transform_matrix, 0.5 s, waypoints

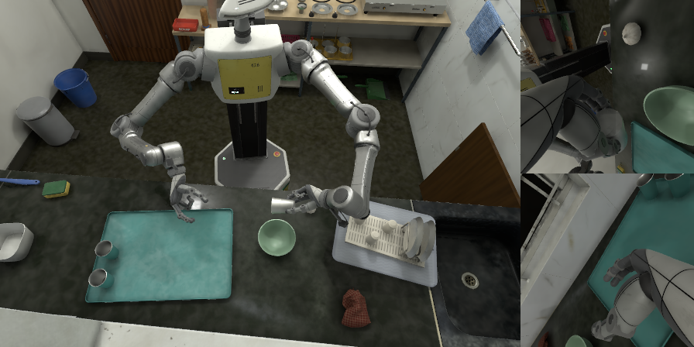R 657 -222 194, 60 75 -28, 57 -64 -51, 72, tips 11 7 134, 26 95 136, 7 95 135, -11 43 71. L 675 116 190, 7 -89 -45, 85 -18 50, 44, tips 13 -19 134, 26 -78 136, 7 -82 136, -11 -47 60. Base. Camera 1092 -23 1137, -51 4 -86, 9 100 -1
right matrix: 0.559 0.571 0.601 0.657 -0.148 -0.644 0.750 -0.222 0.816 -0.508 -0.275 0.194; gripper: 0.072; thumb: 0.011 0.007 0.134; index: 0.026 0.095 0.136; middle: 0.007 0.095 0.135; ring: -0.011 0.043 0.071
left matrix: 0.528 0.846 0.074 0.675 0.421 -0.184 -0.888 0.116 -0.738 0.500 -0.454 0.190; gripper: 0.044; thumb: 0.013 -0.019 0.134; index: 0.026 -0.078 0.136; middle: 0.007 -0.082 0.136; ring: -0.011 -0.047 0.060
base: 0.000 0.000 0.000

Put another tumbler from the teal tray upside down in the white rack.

right matrix: 0.758 0.321 0.568 0.684 0.094 -0.915 0.392 -0.404 0.646 -0.243 -0.724 0.159; thumb: 0.012 0.007 0.134; index: 0.026 0.094 0.136; ring: -0.011 0.044 0.070
left matrix: 0.624 0.777 0.079 0.680 0.702 -0.513 -0.494 0.297 -0.344 0.364 -0.866 0.192; gripper: 0.029; thumb: 0.015 -0.048 0.127; index: 0.024 -0.064 0.133; middle: 0.006 -0.066 0.131; ring: -0.011 -0.046 0.061
base: 0.000 0.000 -0.001
